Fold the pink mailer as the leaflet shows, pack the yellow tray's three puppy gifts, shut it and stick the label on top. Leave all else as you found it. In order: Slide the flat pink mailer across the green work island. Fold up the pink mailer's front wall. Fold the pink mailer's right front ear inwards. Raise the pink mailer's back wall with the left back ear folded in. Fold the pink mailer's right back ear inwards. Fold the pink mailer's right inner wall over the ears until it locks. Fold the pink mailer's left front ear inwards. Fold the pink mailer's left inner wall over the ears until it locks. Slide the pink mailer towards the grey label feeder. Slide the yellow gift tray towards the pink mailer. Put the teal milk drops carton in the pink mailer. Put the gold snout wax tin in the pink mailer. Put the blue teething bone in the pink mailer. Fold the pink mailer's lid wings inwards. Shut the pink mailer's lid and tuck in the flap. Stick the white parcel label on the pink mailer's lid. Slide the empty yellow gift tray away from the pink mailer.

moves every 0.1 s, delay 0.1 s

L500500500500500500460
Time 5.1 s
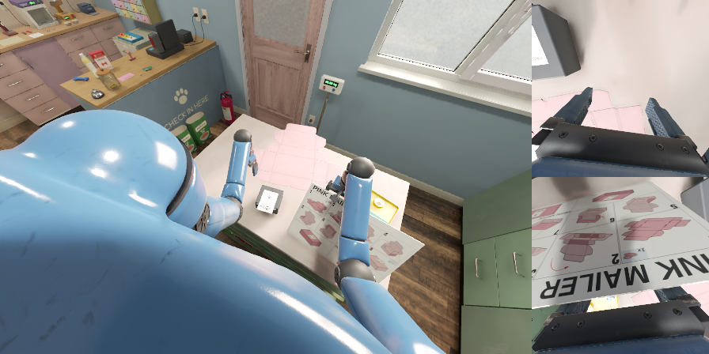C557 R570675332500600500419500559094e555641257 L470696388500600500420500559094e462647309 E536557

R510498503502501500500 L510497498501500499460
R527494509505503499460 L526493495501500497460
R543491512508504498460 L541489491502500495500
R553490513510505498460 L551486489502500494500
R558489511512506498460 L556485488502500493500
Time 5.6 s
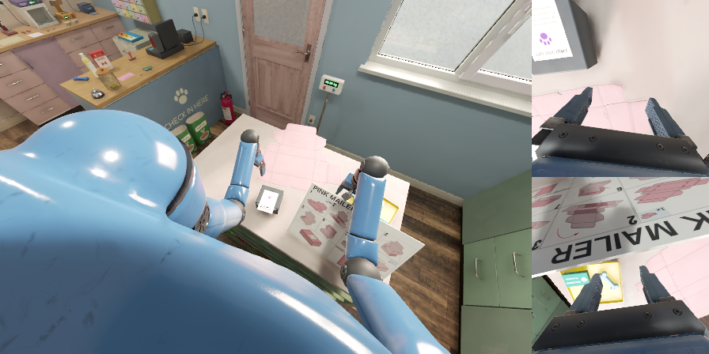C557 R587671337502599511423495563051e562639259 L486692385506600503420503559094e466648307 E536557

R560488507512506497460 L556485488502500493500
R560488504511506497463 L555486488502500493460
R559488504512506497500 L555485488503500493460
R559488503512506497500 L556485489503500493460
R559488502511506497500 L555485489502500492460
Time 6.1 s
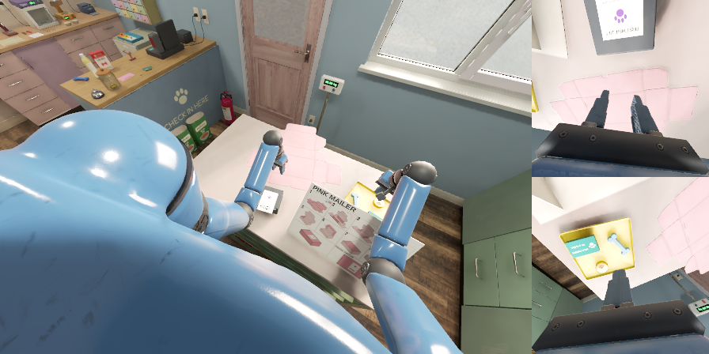C557 R616666340508595530429485569000e572637257 L514684379517598507420509560033e472648305 E536557

R560487503511506497500 L556485488502500492500
R559488503512506497500 L555485488503500493500
R560487503512506497500 L556485489503500493500
R559487502512506497500 L555485489502500493500
R552489502510505498500 L555484488502500493500
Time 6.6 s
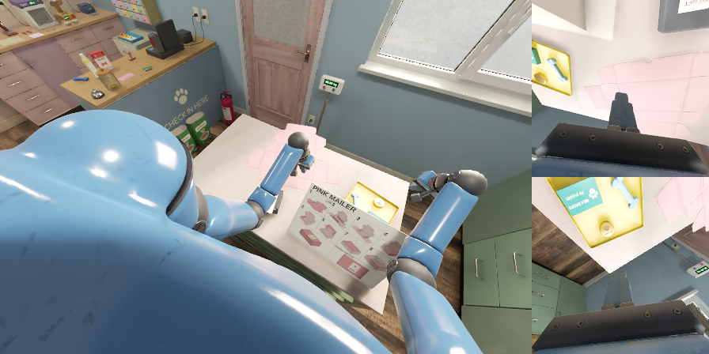C557 R652658341518585549437471572000e589629256 L548675372531594512422517560000e483645305 E536557

R541491501508504498500 L555485488503500493500
R525494501505503498500 L555485489503500493500
L554485489502500493500
R500499500 L554484489503500492500
L554484488503500492500
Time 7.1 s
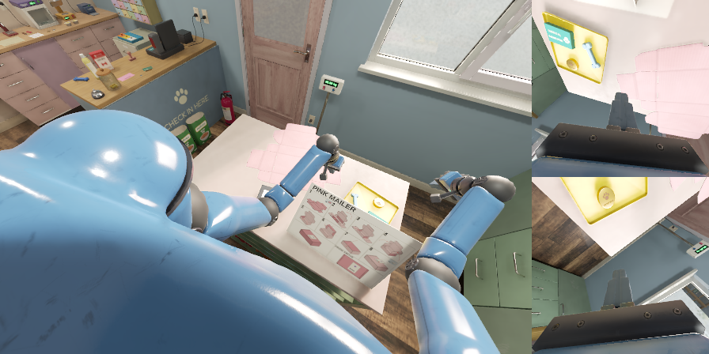C557 R664656342522581555439467572000e594625256 L575668366541590516424524561000e493641306 E536557

L555484488503500493500
L556484489503500493500
L555484489503500493500
L554484489502500493500
L547486490502500494500
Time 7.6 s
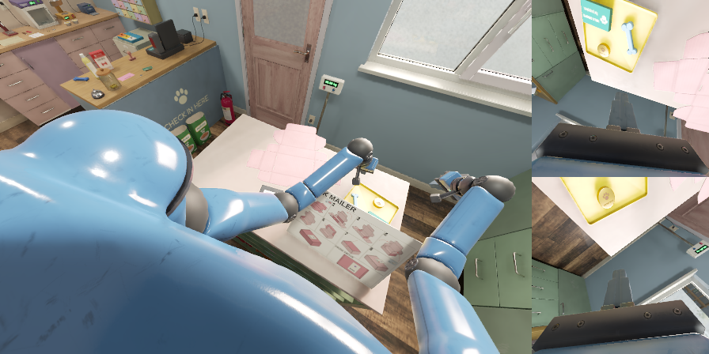C557 R664656342522581555439467572000e594625256 L609659359553582521428531562000e511630306 E536557

L536489492502500495500
L521493496
L507496499
hold
L499500500
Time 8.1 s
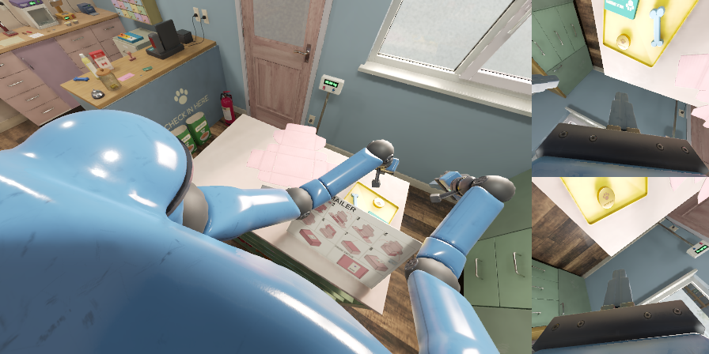C557 R664656342522581555439467572000e594625256 L619656357557579522429533563000e517625306 E536557

hold
B499502500
L500500500 B495507501
B490514501
B485521501
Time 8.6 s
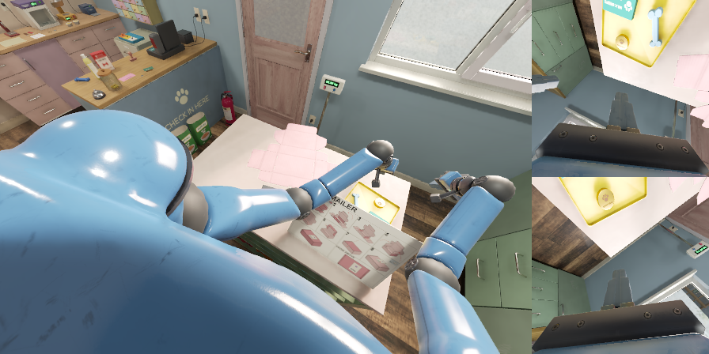C557 R664657342522581555439467572000e593625256 L619656357556579522429533563000e516625306 E536557

B481527502
B477533503
B473537504
B471540503
B469543503
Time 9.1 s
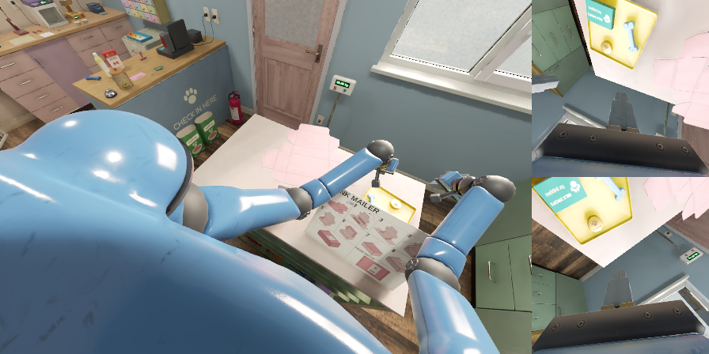C557 R664656342522581555439467572000e594625256 L619656357557579522429533563000e517625306 E536557

B468545504
B467546504
L498499500 B468545504
B469544504
B470542504
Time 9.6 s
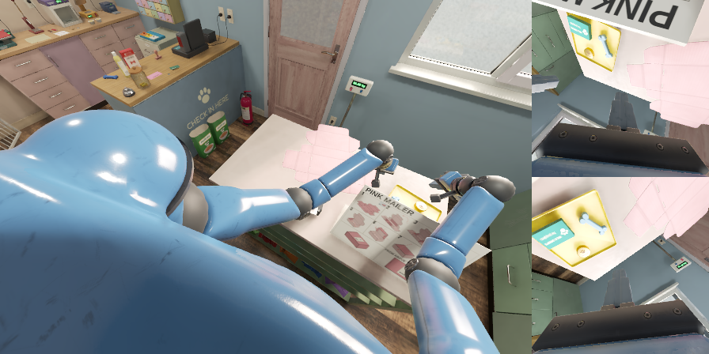C557 R664656342522581555439467572000e598625255 L619656357557579522429533563000e521625306 E536557

B472538503
B476534503
B480529502
B484523502
B488517501
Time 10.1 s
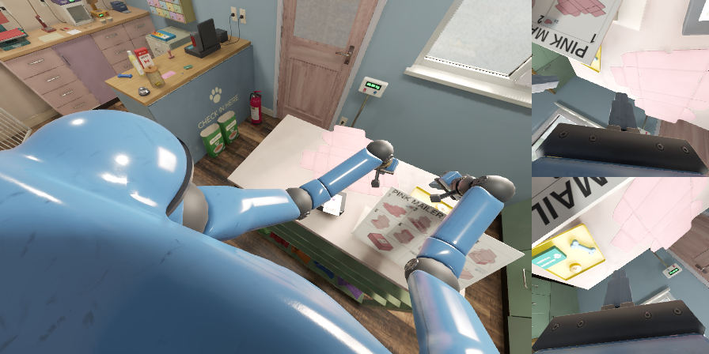C557 R665655342523580555439468572000e595625256 L620655357557579522430533563000e518625306 E536557

B493510501
B497505500
B501507501
B504517502
B507530503
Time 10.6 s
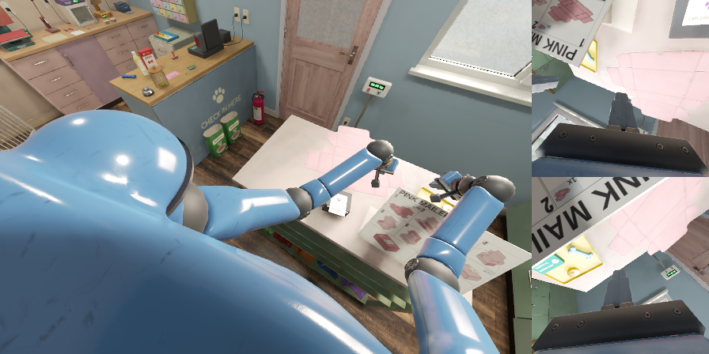C556 R664656342522580555440467572000e592625258 L619656358557579523429532563000e515625308 E536557

L495500505500500499500 B509542503
B510551504
L493499505 B511557505
B512561505
B513562505
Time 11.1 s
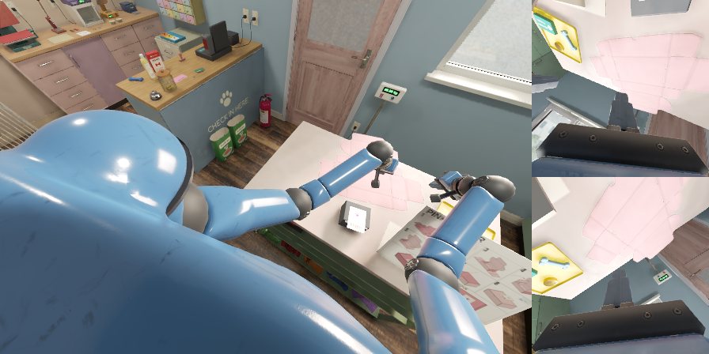C557 R664656341522581555439468572000e595625255 L620656357557579523430533563000e518625305 E536557

B513560505
B513557505
B511553504
B509546504
B508536504
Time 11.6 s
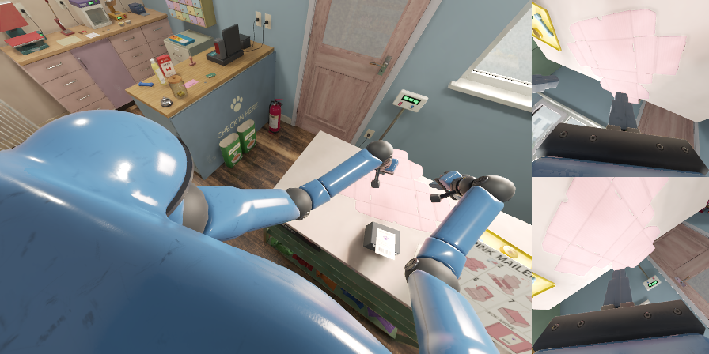C557 R664656341522581555439468573000e595625255 L619656357557579523430533563000e517625305 E536557

R501499497 B506526503
B503514501
R505501496501500501500
hold
R503500496
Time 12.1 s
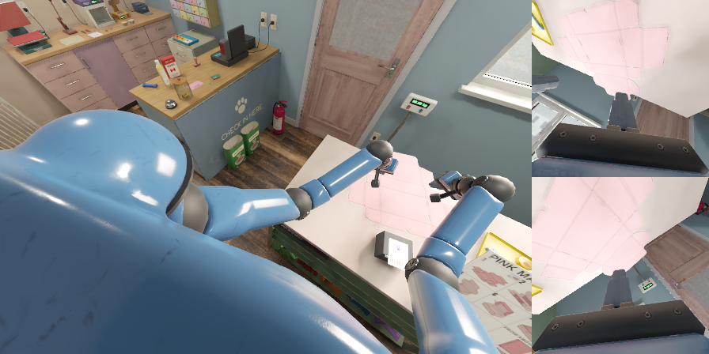C557 R664656342522580555440467572000e594625256 L619656357557579523430533563000e517625306 E536557

hold
hold
hold
hold
hold
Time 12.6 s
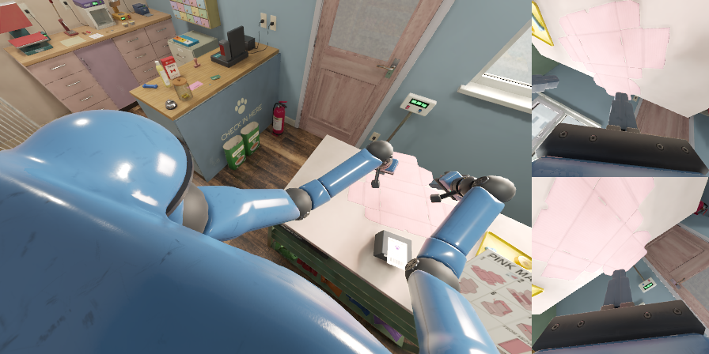C557 R664656341522580555439467572000e595625255 L619656357557579523430533563000e518625305 E536557

hold
hold
R500501499 L500501499
R499504501e500505500 L499504501e500505500
R498509501e500510500 L498510501e500511500
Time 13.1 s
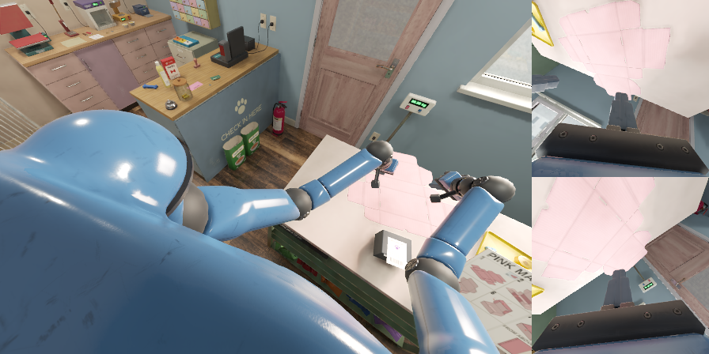C557 R664656342522580555439467572000e594625256 L619656357557579523430533563000e517625306 E536557

R499515501e500516500 L499515501e500516500
R500520500e500519500 L500520500e500519500
R501525499e500521499 L501524499e500521500
R501525499e499521499 L501525499e499521500
R500522499e500521500 L500522499e500521500
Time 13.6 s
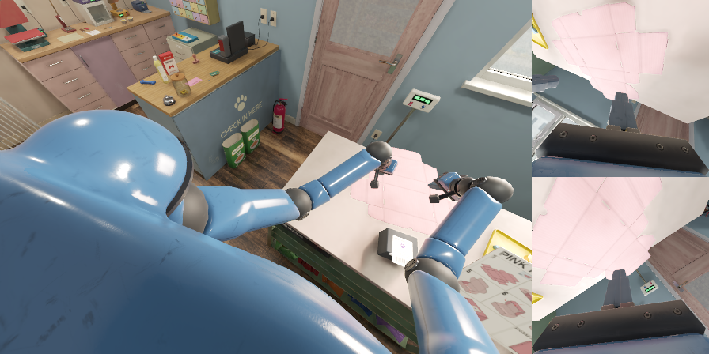C557 R664658342522580555439467572000e594626255 L619658357557579523430533563000e516626306 E536557

R499519500e500520500 L499519500e500521500
R499519500e500520500 L499519500e500520500
R499518500e500520500 L499519500e500520500
R500519500e500520500 L500519500e500520500
R500520500e500520500 L500520500e500520500
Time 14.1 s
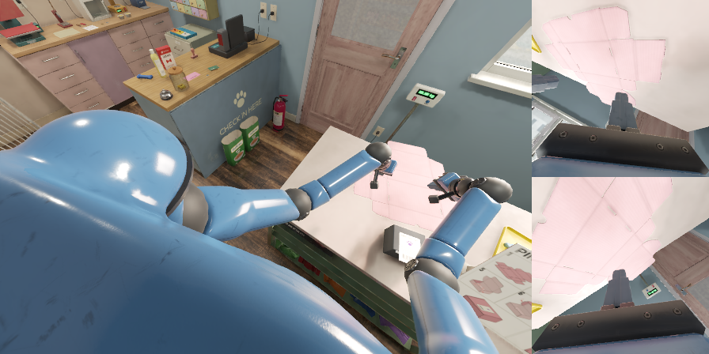C557 R664658342522580555439467572000e594625255 L619658357557579523430533563000e517625306 E536557

R500519500e500520500 L500519500e500520500
R500519500e500520500 L500519500e500520500
R500520500e500520500 L500519500e500520500
R500519500e500520500 L500519500e500520500
R500520500e500521500 L500520500e500521500
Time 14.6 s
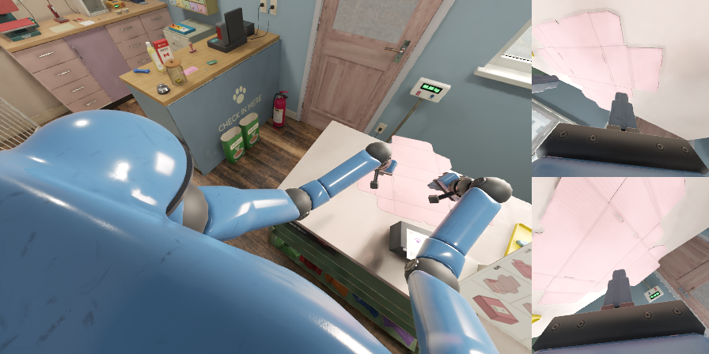C557 R664658342522580555439467572000e594624256 L619658357557579523430533563000e517625306 E536557

R500520499e500522500 L499520499e500522500
R499521499e500522500 L499521499e500522500
R499520500e500521500 L500521500e500521500
R500518500e500520500 L500519500e501520500
R500514500e501519501 L500514500e501519500
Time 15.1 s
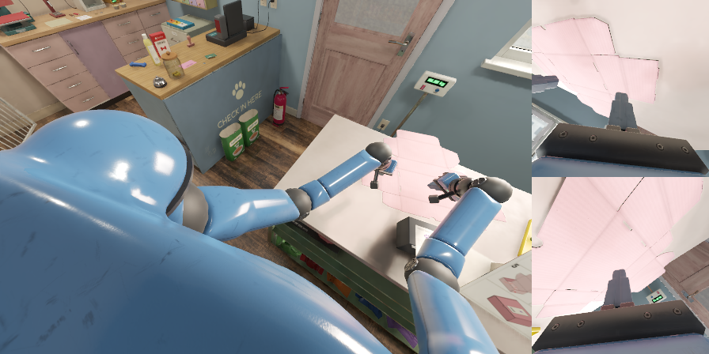C557 R664657342522580555439467572000e594626256 L619657357557579523430533563000e517626306 E536557

R500509500e501513501 L500508500e501514500
L500503500
hold
L499500499
hold
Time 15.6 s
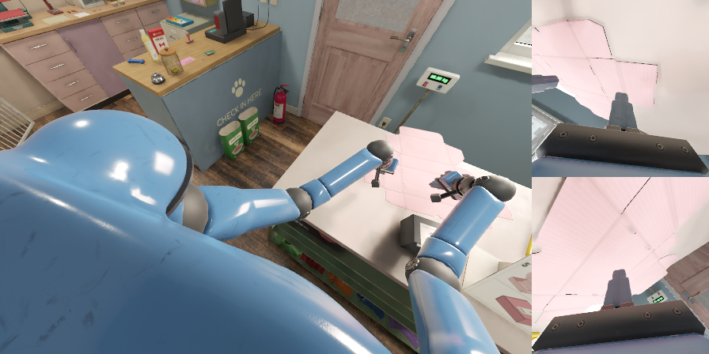C557 R664656342522580555439467572000e594625256 L619655357557579523430533563000e517625306 E536557

hold
E498500
E481497
E452491
E419484
E396480
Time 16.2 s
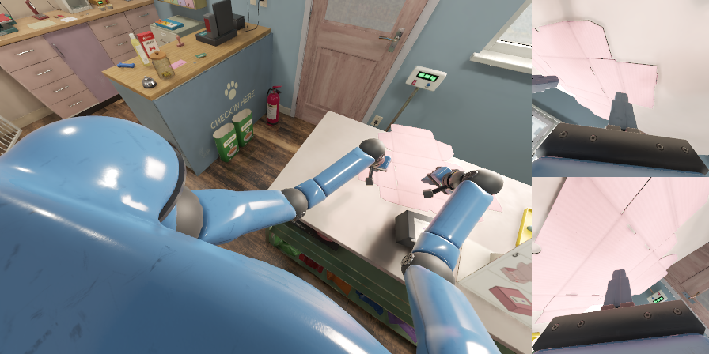C556 R651656360515580557432467565000e591626267 L604656370554579529423533554000e508626308 E530556

E390479
E405482
E437488
hold
hold
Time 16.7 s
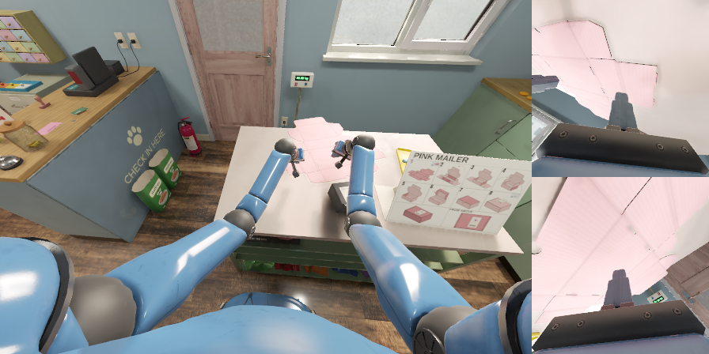C550 R575658416488580558410467527000e564627305 L529658404535579551407533514000e472628305 E503550

hold
hold
hold
hold
R499512500 L499512500
R499524500 L499524500
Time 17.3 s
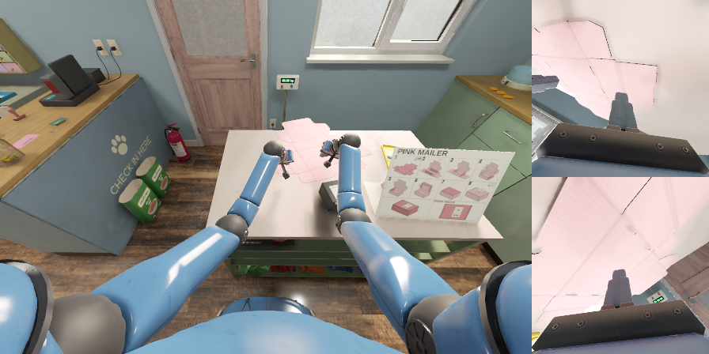C550 R567658419485580558409467523000e561628308 L522658405533579552406533510000e469628303 E500550

R499529500 L499529500
R499526500 L499525501
R500520500 L499520500
R500515500 L500516500
R500513499 L500514499
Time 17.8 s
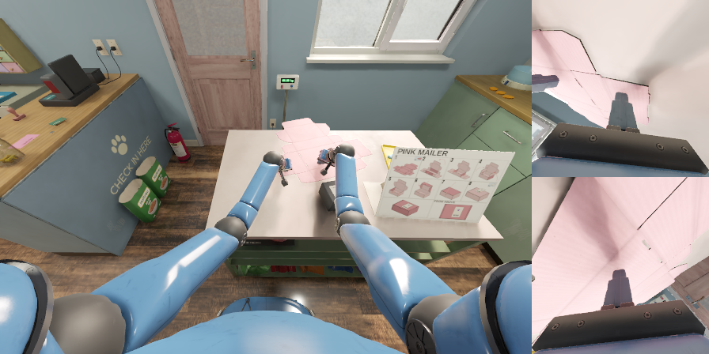C550 R567673419485580558408467523000e561629307 L521673405533579552406533510000e468629302 E500550

R498513498 L499512498
R490513494498498500500 L491513495497500500500
R481513490496497501500 L481513490494500501500
R472514487494496501500 L472513487493500502500
R466514485493496501500 L466514486492499502500
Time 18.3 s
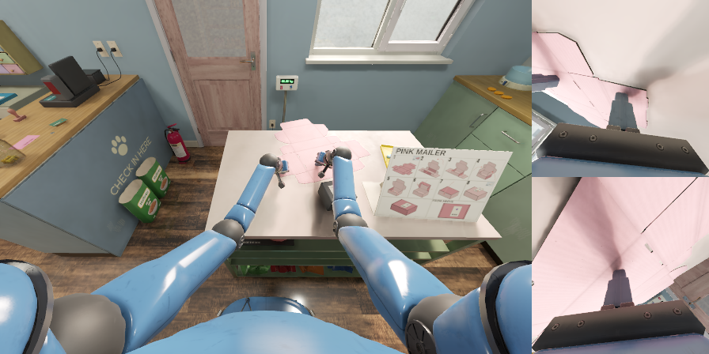C550 R561673418484580557408467520000e557632306 L515673404534580550406534509000e464633301 E500550

R461514483493495502500 L462514484491499502500
R459514482493494502500 L459514483490500502500
R457514482493494502500 L457514482490500502500
R455514481492494502500 L455515482490499503500
R452514479492493502500 L454515481489499503500
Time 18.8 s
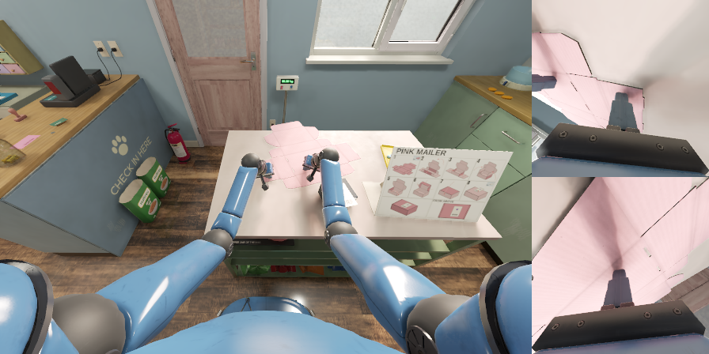C550 R542673409478584549407467515000e551636302 L496674395533585540406534504000e455639297 E500550

R451514479493493502500 L453514480488499502500
R450514478493493501500 L451514479488499502500
R450514478493493501500 L451515479489499502500
R450514478494493501500 L451515479489498501500
R451514478494493501500 L452514479489498501500
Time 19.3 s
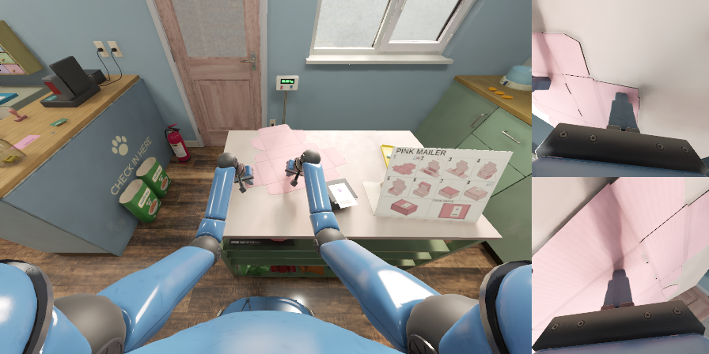C550 R521674399473587541406468507000e544639298 L475674386532590528406534498000e447642294 E500550

R452514478494493501500 L453515480489498501500
R453514479495493501500 L454515481490498501500
R454513480496494501500 L456514481493497502500
R456513481496495501500 L459513482495496501500
R459514482496495501500 L462513483496496501500
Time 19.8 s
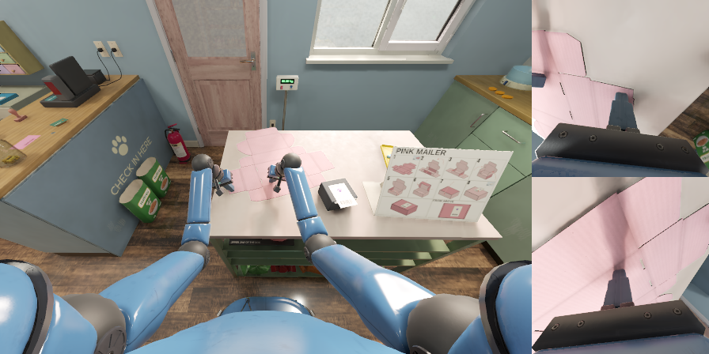C550 R497674388469589534405468498000e534641294 L451674375532593518407534488000e436645289 E500550

R463513484497495501500 L465513485497496501500
R467513486497495501500 L468513487498496502500
R471513487497496501500 L473513489498497502500
R481513491 L482513493
R489513496
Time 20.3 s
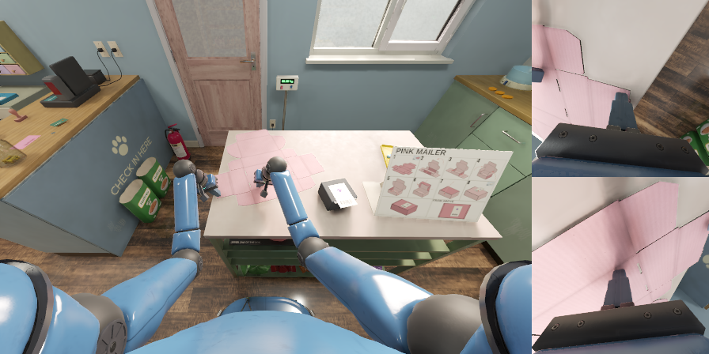C550 R484674382466589531406467492000e530641292 L438675369531593518408534483000e432647285 E500550

hold
hold
R494499499 L496497499
R495486501 L497482503499499501500
R500476514502502500500 L502475520504499501500
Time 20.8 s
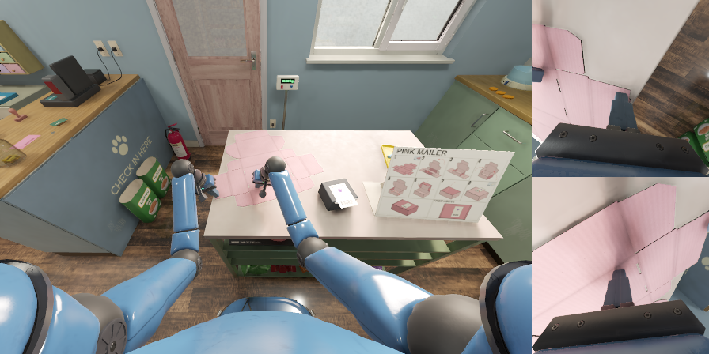C550 R484671381466589529406467492000e530640291 L438671368530594518408533482000e433646285 E500550

R509474527505504500500 L509477535508498502500
R516480538508505501500 L515484547510498502500
R518488547509506501500 L517489555512497502500
R517492551509507501500 L516493557513497502500
R516492551510507500500 L515494558513497502500
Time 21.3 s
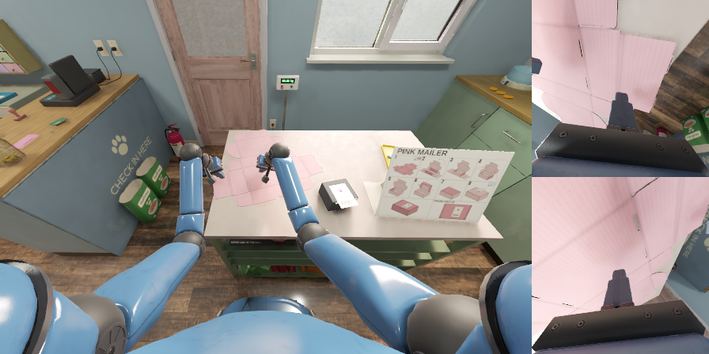C550 R490662403469584544406467497000e530632302 L445663394526590536407534484000e435638298 E500550

R516491549511507500500 L514493557513497502500
R516491546510506500500 L515491556513497502500
R514493537508505500500 L516491556513497503500
R511495527506504500500 L516492554513497502500
R505497514 L512494544511497502500
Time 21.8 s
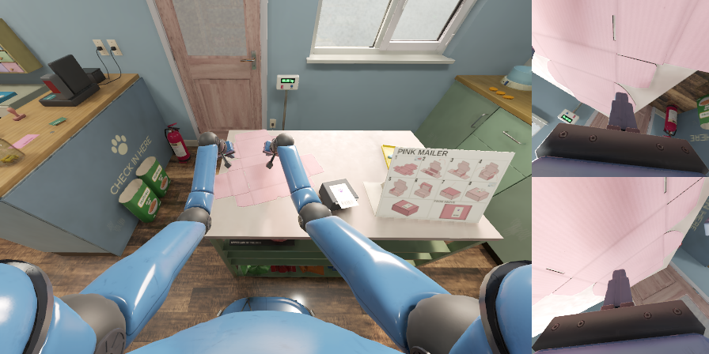C550 R498658425475576560406467502000e532622312 L454659425520580557407533487000e441625312 E500550

R501498504 L508495532508498501500
L503496517
L501498505502499500500
R500500499
hold
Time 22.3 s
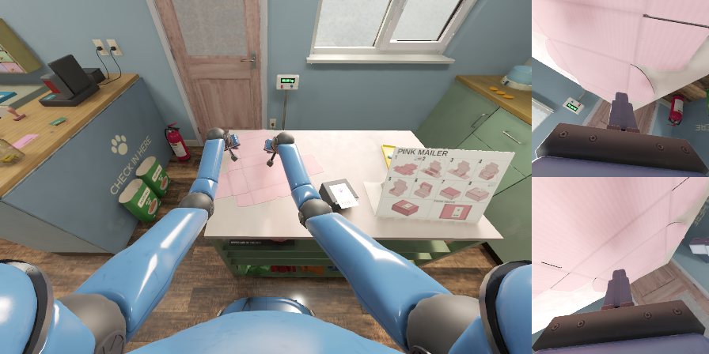C550 R499658426475576560406467502000e532621313 L456658434518575563406533487000e443619317 E500550

hold
hold
R499500500 L499501499
hold
R499500500 L499500499
hold
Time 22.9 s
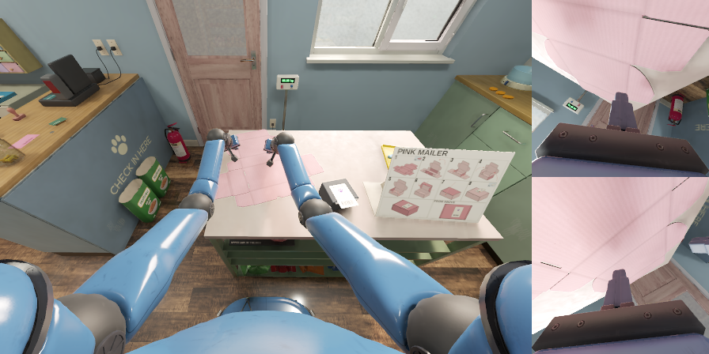C550 R499658426475576560406467502000e532621313 L456658434518575563407533487000e443619317 E500550

hold
hold
B498502499
B492508494
B483515487
B475523480
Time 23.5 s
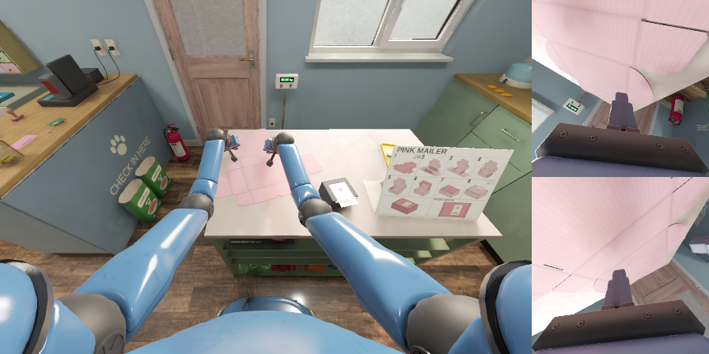C550 R498659425475576560406467502000e531621311 L455659433518576563406533487000e442619315 E500550

R498496496501500500500 B468529475
B463533471
B461535469
B463535469
B465533470
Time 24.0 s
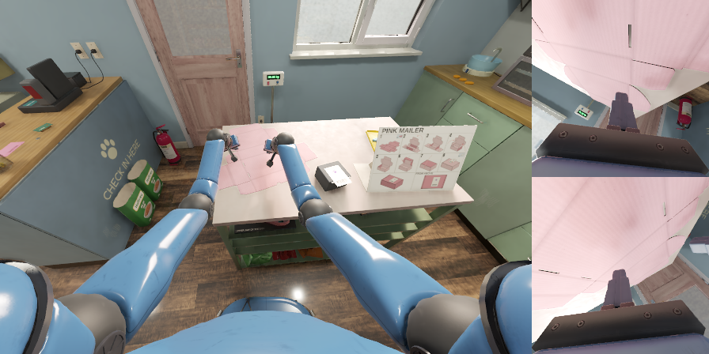C550 R499658426475575561406467502000e532621313 L456658434518575563406533487000e443619317 E500550

R500501501 B469528474
B475523479
B482516485
B490508492
hold
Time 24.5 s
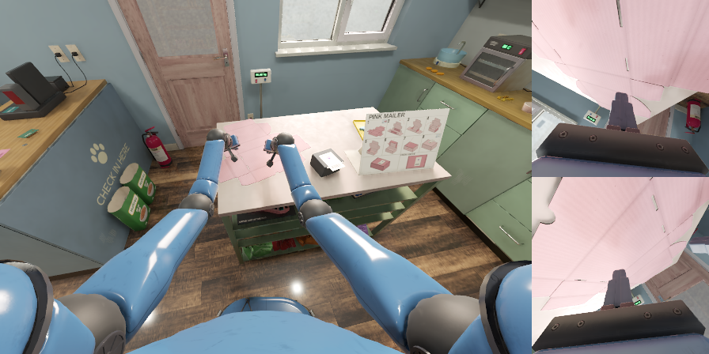C550 R499658426475575561406467502000e533622314 L456658434518575563407533487000e443619318 E500550

hold
hold
hold
hold
hold
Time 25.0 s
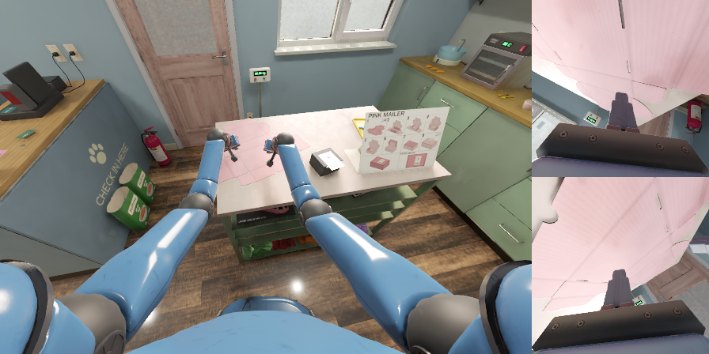C550 R499658426475575561406467502000e532621312 L456658433518575563406533487000e443619316 E500550

hold
hold
hold
R498516501 L498516501
R496531500 L496531501
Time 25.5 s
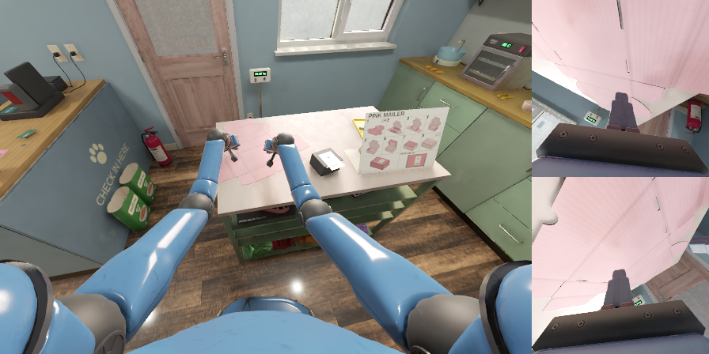C550 R498661426475575561406467502000e531621313 L455661434518575563406533487000e442619317 E500550

R496532500 L496532500
R498525500 L497525500
R499521500 L499521500
R499517498 L499517499
R495511490499499500500 L496511492499500500500
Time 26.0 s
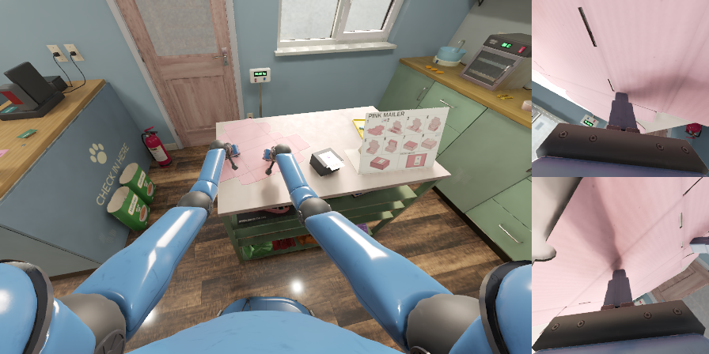C550 R497673427475575561406467502000e531620314 L454673435518575564407533488000e442618318 E500550

R489511480496497500500 L491511485497500500500
R484512472494496500500 L486512479495500500500
R481512467493496499500 L483512475493500500500
R478512463491495499500 L481512471492500499500
R476512460491494500500 L480512469492500499500
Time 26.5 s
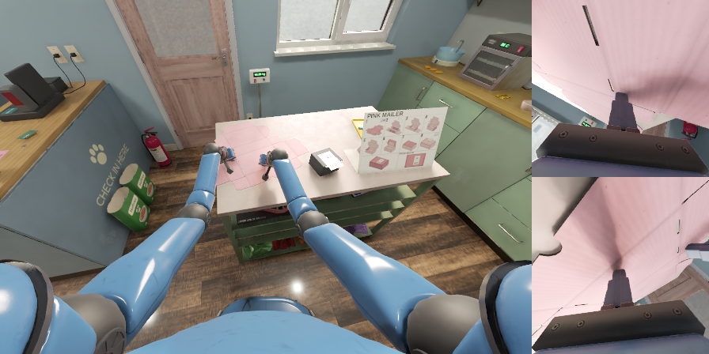C550 R491673416472577557406467498000e529628307 L448673426519577561407533487000e439626312 E500550

R476512458491494500500 L480512468491501499500
R478512456489494499500 L482512467490501499500
R482512453488493499500 L487512465489501499500
R486512452488493499500 L492512464489502499500
R492512452488494499500 L497512464489503499500
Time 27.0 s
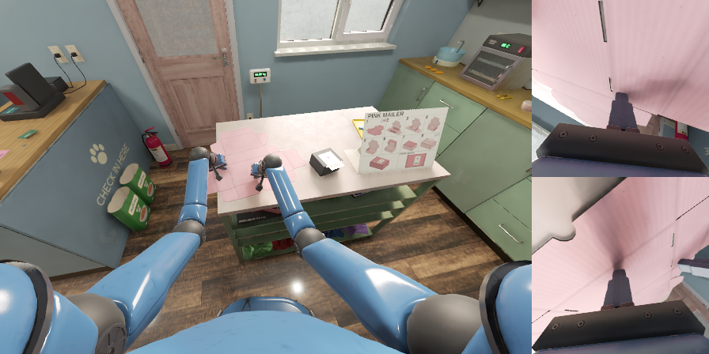C550 R481673394467584543406467493000e528637297 L440673410522584550407534484000e435635303 E500550

R496513452487494499500 L502512465489503499500
R498513454487493499500 L505512466489503499500
R499513456487493498500 L506512467489504498500
R500513458487494498500 L507512468490504498500
R500512462488495498500 L507512471490503499500
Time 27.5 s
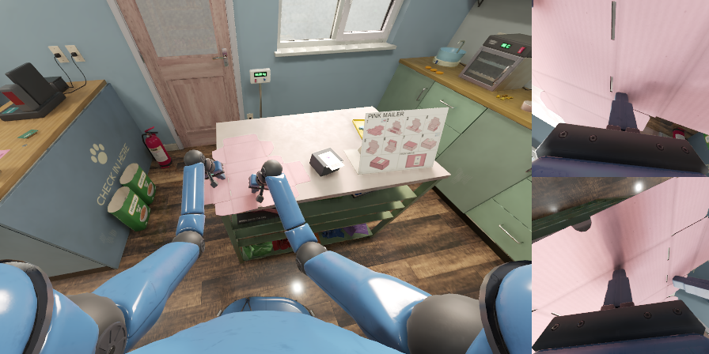C550 R480674370465591521406467488000e530643287 L442674392527590535407533485000e434641295 E500550

R500512466489495498500 L506512474491503499500
R500512471491496499500 L506512478492503499500
R500512481494497499500 L504512485494502499500
hold
L502511495
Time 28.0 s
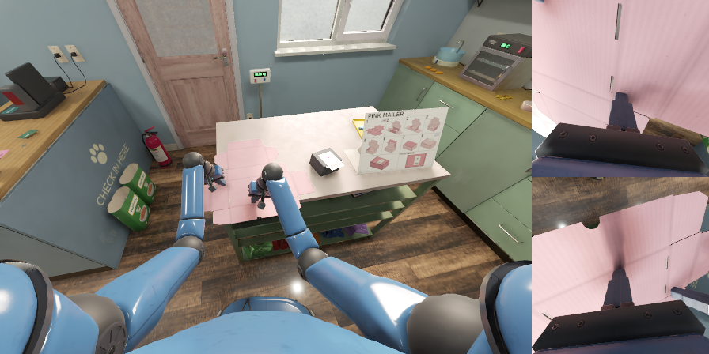C550 R480675360465593511407466487000e530645284 L443674385529592527407533485000e435642293 E500550

hold
R500508495 L502508496
R500494495 L502497495
R502479495501497499500 L504484496
R508474495511487500500 L513473497501499500500
R517480491521476500500 L524469494503498501500
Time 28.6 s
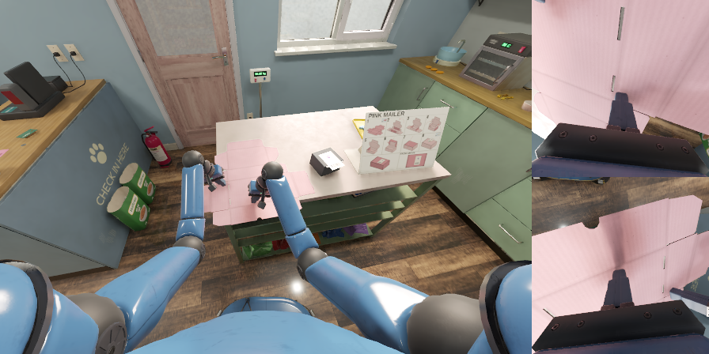C550 R481669358465593511407468482000e531646282 L445670383529592525407533485000e436642292 E500550

R524488486529469498500 L536475491504497501500
R527492484533465495500 L541481491504496501500
R528495484533464491500 L535487492504497501500
R527496484533464488500 L525491495503498500500
R527496484533465484500 L512497498
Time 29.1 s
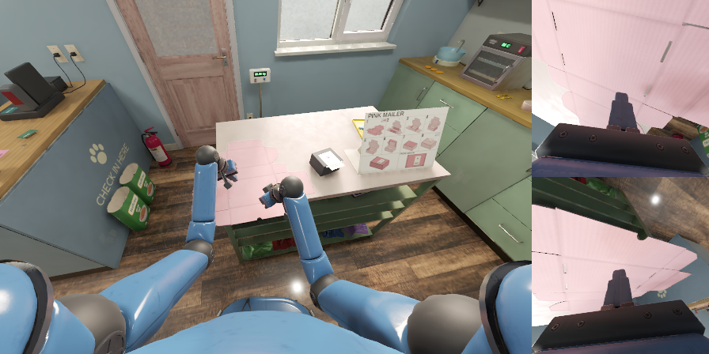C550 R494663351458583538438504422000e542655260 L463659379525591534407532482000e443644289 E500550

R528496483533466481500 L503499499
R528496483531469479500 L500500500
R527496484529472478500 L500500500
R522497488523478481500
R515498491516485487500
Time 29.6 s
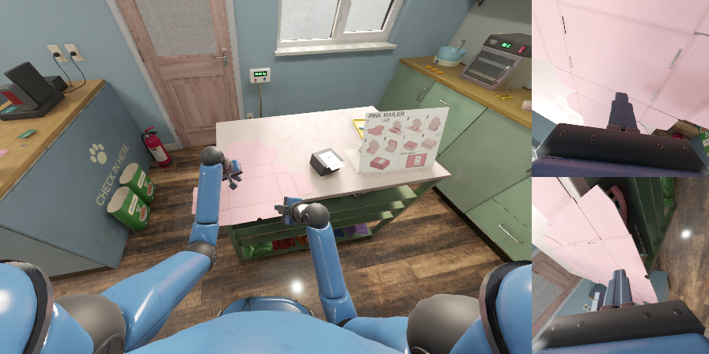C550 R509661341458570558500563423000e549657237 L465658379526590534407533482000e444644289 E500550

R507500496508492493500
hold
hold
R500500500
hold
